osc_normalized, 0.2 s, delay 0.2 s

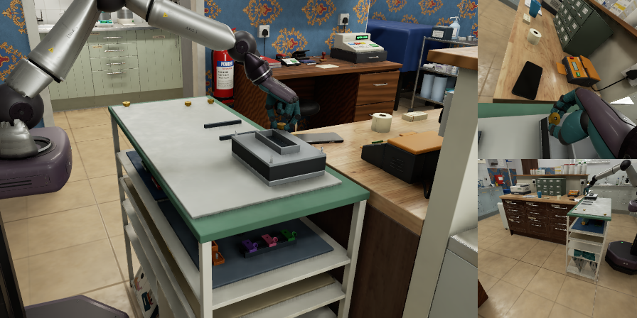R 710 -67 941, 0 1 -100, 90 -44 -1, 17, tips 15 30 124, 24 63 126, 6 62 125, -9 40 58, -21 41 53. Base. Camera 236 -1030 1294, 32 86 -40, 94 -34 2

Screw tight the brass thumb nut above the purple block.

[0.006, -0.003, 0.005, 0.000, -0.003, -0.588, 0.94, -0.005, 0.001, 0.001, 0.002, 0.001, -0.001, -0.001, 0.009, 0.006, -0.006, 0.005, -0.005, 0.000, 0.000, 0.000, 0.000, 0.000, 0.000]
